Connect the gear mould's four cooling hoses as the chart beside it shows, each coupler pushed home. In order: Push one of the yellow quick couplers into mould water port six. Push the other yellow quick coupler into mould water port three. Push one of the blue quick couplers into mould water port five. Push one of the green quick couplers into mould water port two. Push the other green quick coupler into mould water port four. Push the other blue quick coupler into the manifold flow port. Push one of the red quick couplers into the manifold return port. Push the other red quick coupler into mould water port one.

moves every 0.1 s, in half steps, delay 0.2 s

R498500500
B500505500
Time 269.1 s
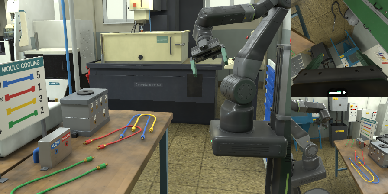C513 R557541532499558418588461472110e644475593

B499518500
B497534500
B496545500
B497546500
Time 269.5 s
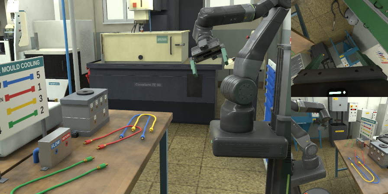C513 R556541526499558418588461472110e644475586

B498536500
B499520500
hold
hold
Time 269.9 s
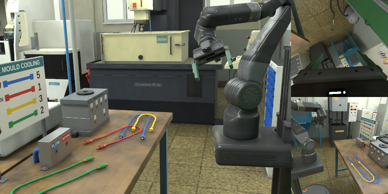C513 R555542508499558419588462472110e643475571

hold
hold
hold
hold
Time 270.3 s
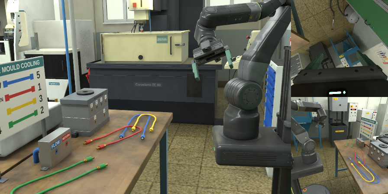C513 R555541510499558418588461472110e643475571

hold
R503504504505494503500
R505510505510488511500
R507516507515480516500
R508520513519474519500
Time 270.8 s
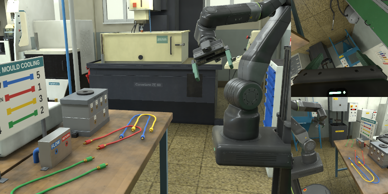C513 R556542510500559419589463473110e643475571

R506522515522466525500
R505522517525462529500
R501520520525460531500
R497516521523458531497
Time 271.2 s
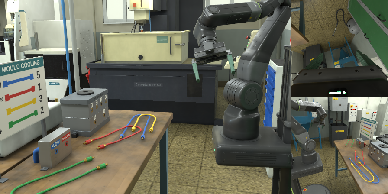C513 R558546513506571430598482490110e640474578

R491514520523458531500
R485512519523458531491
R479508519523458533500
R475504520521458531493
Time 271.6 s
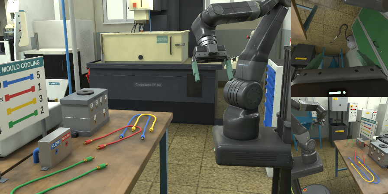C513 R557550517507583445598505519109e635473582

R470504519521458531500
R466504517523456529494
R462504516524456527500
R457504513524456525493
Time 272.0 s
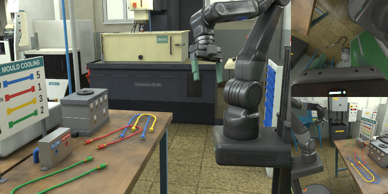C513 R552551521502591459586519547094e632472584

R453504507522452523500
R448506506521450519494
R439508511521450517500
R430508517520450515493
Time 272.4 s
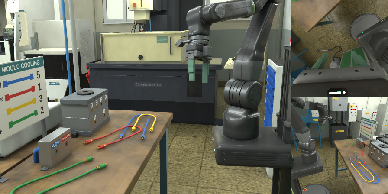C513 R544551524496597474560523576081e624469581

R419508524520450513500
R412510532520448511493
R402512545516448510500
R396516562511450506494
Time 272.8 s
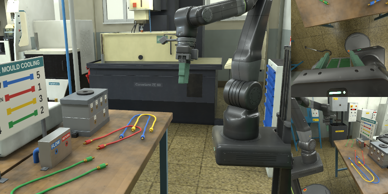C513 R529553527492599487525515596068e613465571

R401522580507458503500
R411528592504464501493
R425532604500468502500
R436536611496470501494
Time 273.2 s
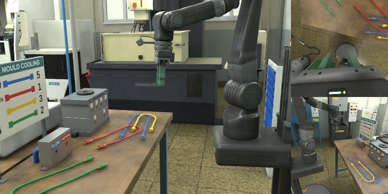C513 R508557539492599492489507599055e597463559

R445540616494472503500
R451542617493472505493
R457546616491466507500
R461554615491462509500
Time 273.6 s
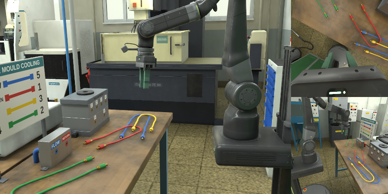C513 R493564562494599488466509594042e579465558

R470564612494458511500
R484570608494456513500
R503580601492454511500
R518588592492454511500
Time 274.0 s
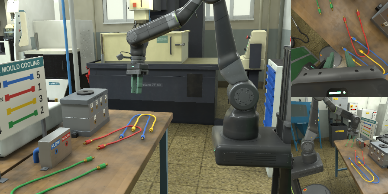C513 R484576586492598480441512580035e561469566

R532594580490456512500
R541592569490456512500
R545586556490460514500
R543578544490464514500
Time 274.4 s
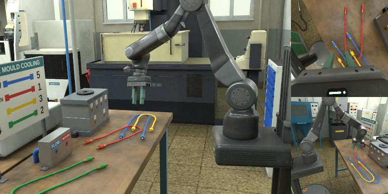C513 R487595606493595470417511555035e547477581

R541570530492468513500
R536560521494472511500
R530546514493476509500
R524536509495482509500
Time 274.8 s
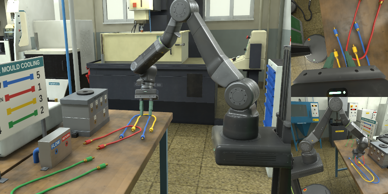C513 R497614617494591460404505527035e539488598

R515524504497488507500
R510512500499494504500
R506504499
hold
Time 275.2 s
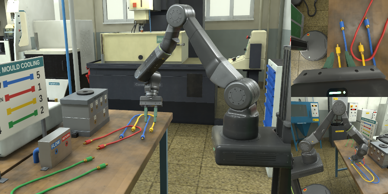C513 R501621619494589456401501515035e537492602

hold
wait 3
R503498495
hold
hold
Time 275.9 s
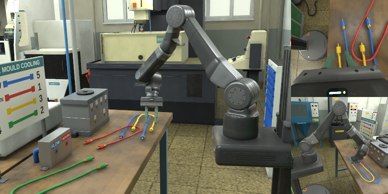C513 R501622619493589455401500515035e537492603

hold
R502510490496498501500
R503524481492498501500
R501532482492500501500
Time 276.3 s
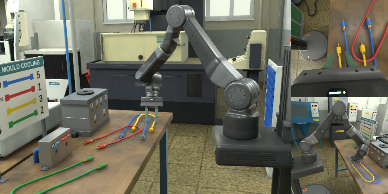C513 R501622619493589455401500514035e537492603

R502530486
R502524490
R501514492
R501506496
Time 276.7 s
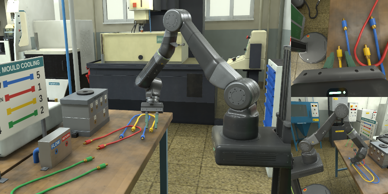C513 R501628615493587451401500514035e534496605

R502502498
hold
hold
R502498498500500500465
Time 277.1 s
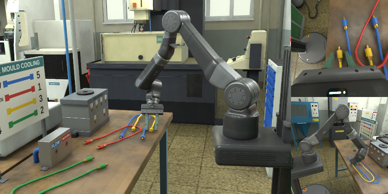C513 R501630615493587451401500514035e533497606

hold
hold
hold
hold
hold
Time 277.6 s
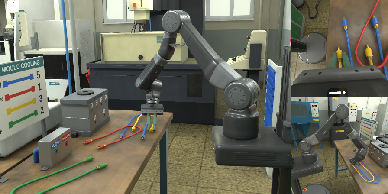C513 R501630615493587451401500514017e533497606

R500494500
R500480502500502500500
R497464505500506500500
R491452509502520500500
R482448515502534500500
R469450521500546500500
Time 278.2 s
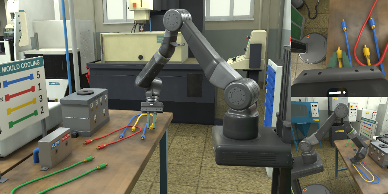C513 R501626616492587451401500516017e535495605

R456456527500554500500
R450466532502556500500
R448476532502558500500
R444484533502558500500
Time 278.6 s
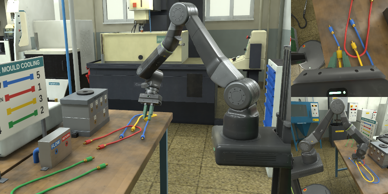C513 R494616620478587457411501546017e541489602

R444490531502558500500
R444494531502558500500
R446498530502558500500
R446500528502556500500
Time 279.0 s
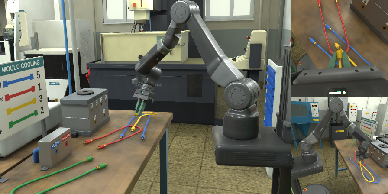C513 R481613628462588472443501582017e541487599

R444500529502556500500
R445502526502554498500
R449504524502550498500
R453506521502544500500
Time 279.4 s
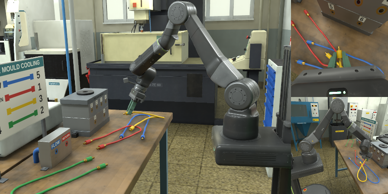C513 R470613634455589488476501597017e538489597

R456508517500540500500
R462510514500534500500
R465512511502528500500
R469512511502518500500
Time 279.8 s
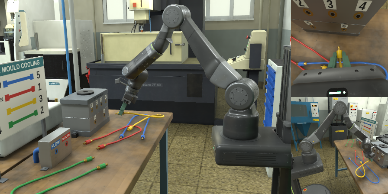C513 R459615639455589504509501600017e531492595

R473510508500510500500
R483508507
R488504502
R496502499
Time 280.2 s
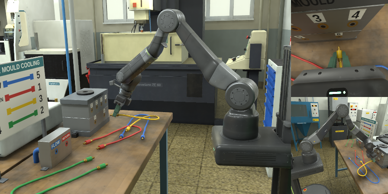C513 R452618642457589511524500597017e526497594

hold
hold
hold
hold
hold
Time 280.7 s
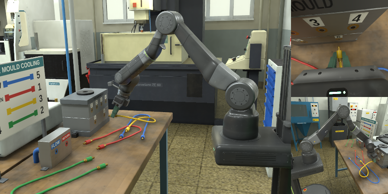C513 R450619642457589511524500597017e525498594

R498498500
R494496501500502502500
R492496501
R492498501
R492498501502500502500
R492498501
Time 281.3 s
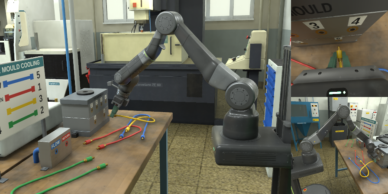C513 R449618643456589511525500597017e524499594

R494498501500500502500
R494498503
R492496503
R492496501
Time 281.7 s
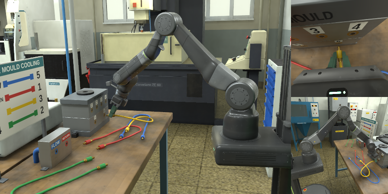C513 R447618644455588512525500597017e523500595

R492498499
R492498501
R490498501
R490496501
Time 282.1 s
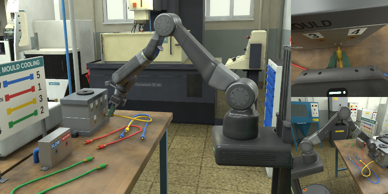C513 R445618644455588511525500597017e523501595

R490498500
R488498502
R488498502
R488498502
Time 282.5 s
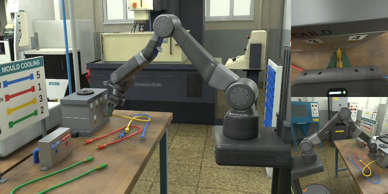C513 R443618645455589511525500597017e522502595

R484498502
R482498503
R478498503
R480498503
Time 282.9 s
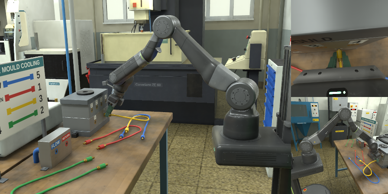C513 R442618645456589511525500597017e521503595

R484498502
R490498501
R494498501
R498498498
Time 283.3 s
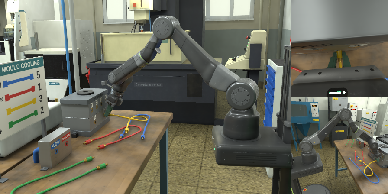C513 R441618645456589511525500597017e520504595

R502498498
R506498497
hold
hold
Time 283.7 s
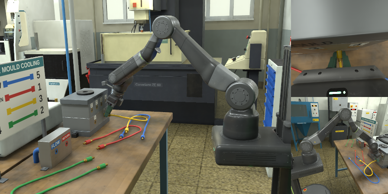C513 R441618645455589512525500597017e521503595

R505498495500500500513
hold
hold
hold
R506496497
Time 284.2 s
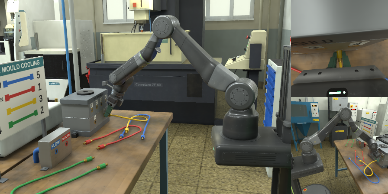C513 R441618645454588512525500597017e521502595

hold
R506494497500498500500
R512482496500494500500
R519470493500484500500
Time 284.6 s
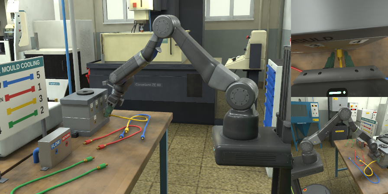C513 R442618645454588512525500597030e521502595

R525466490500470500500
R532466487500458500500
R538468484500450500500
R544472481500446498500
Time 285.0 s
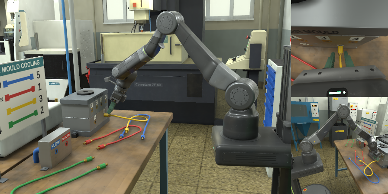C513 R446613644453588504509500600030e525498596

R545478477500442498500
R545484475500442498500
R542492469500442500500
R539496466500442500503
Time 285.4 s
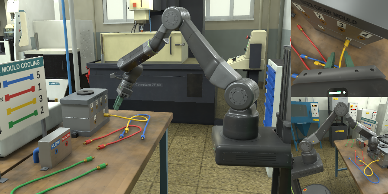C513 R455607640456589486469500595030e532494599

R536498460500442498500
R534502458500442498500
R532506457500442500500
R528508455500442500500
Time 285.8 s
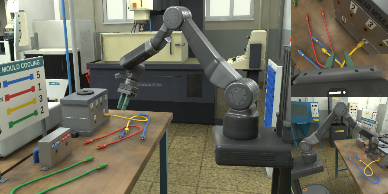C513 R463607632466589469432500574032e534493600

R526512456502444498500
R522518458502446498500
R521524462500452500500
R516526469500458500500
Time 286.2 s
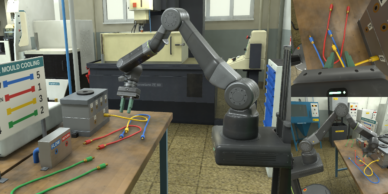C513 R469609623482589459408500539033e531495599

R513526476500464500500
R507526481500472500500
R506524485500480500500
R502522490500488500500
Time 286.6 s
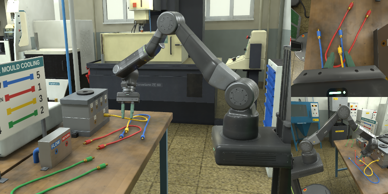C513 R471615618495589455401500510033e526499598

R501516494502494500500
R501510496
R503504495500500500500
hold
